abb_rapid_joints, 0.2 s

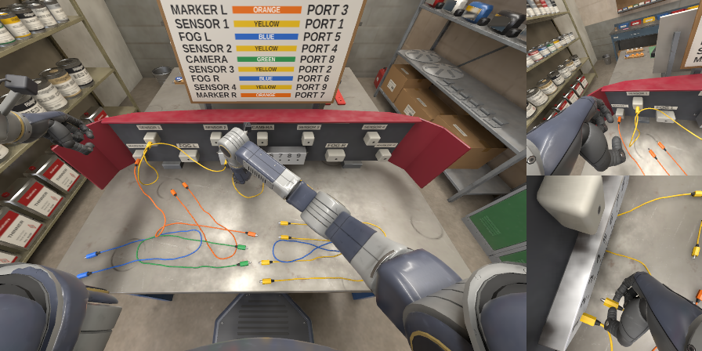R joints -17 55 -41 57 24 -90 158, 568 119 870, 37 61 -70, -9 -73 -68, 3, tips 19 33 106, 18 57 108, 6 45 63, -10 43 56, -22 42 51. L joints 85 74 -54 98 -109 84 -141, 473 446 1103, 19 -32 -93, -87 -50 -1, 15, tips 17 -26 106, 17 -68 108, 6 -43 74, -10 -40 66, -21 -39 60. Torso joints 581. Base. Head 0 52. Camera 109 2 1435, 61 0 -79, 0 -100 0
T_ROB_R: MoveAbsJ [-17.1,54.7,-40.6,56.5,23.6,-90.3,158.3], vmax, fine, tool0;
T_ROB_R: g_MoveTo 2.6;
T_ROB_R: Set_thumb [19.1,33.4,106.5];
T_ROB_R: Set_index [18.4,57.3,107.8];
T_ROB_R: Set_middle [6.5,44.8,62.8];
T_ROB_R: Set_ring [-9.9,43.5,55.8];
T_ROB_R: Set_little [-22.4,41.8,50.9];
T_ROB_L: MoveAbsJ [85.2,73.8,-54.0,97.8,-108.8,84.1,-141.3], vmax, fine, tool0;
T_ROB_L: g_MoveTo 15.0;
T_ROB_L: Set_thumb [16.9,-25.9,106.0];
T_ROB_L: Set_index [17.4,-68.4,107.6];
T_ROB_L: Set_middle [6.5,-43.3,74.4];
T_ROB_L: Set_ring [-9.9,-40.4,66.0];
T_ROB_L: Set_little [-21.4,-39.3,59.8];
Set_torso [580.8];
Set_base [0.0,0.0,0.0];
Set_head [-0.1,52.0];

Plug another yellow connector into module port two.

T_ROB_R: MoveAbsJ [-17.6,56.6,-39.8,52.5,24.1,-88.4,156.5], vmax, fine, tool0;
T_ROB_R: g_MoveTo 0.0;
T_ROB_R: Set_thumb [19.4,41.1,101.9];
T_ROB_R: Set_index [20.6,48.1,102.7];
T_ROB_R: Set_middle [6.5,45.4,62.2];
T_ROB_R: Set_ring [-10.3,43.1,55.2];
T_ROB_R: Set_little [-22.1,41.8,51.1];
T_ROB_L: MoveAbsJ [85.2,73.8,-54.0,97.8,-108.7,84.1,-141.2], vmax, fine, tool0;
T_ROB_L: g_MoveTo 15.4;
T_ROB_L: Set_index [17.6,-68.1,107.5];
T_ROB_L: Set_middle [6.5,-43.3,73.8];
T_ROB_L: Set_ring [-10.0,-40.5,66.1];
T_ROB_L: Set_little [-20.7,-39.5,59.2];
Set_base [0.1,0.0,0.0];
Set_head [-0.3,52.0];
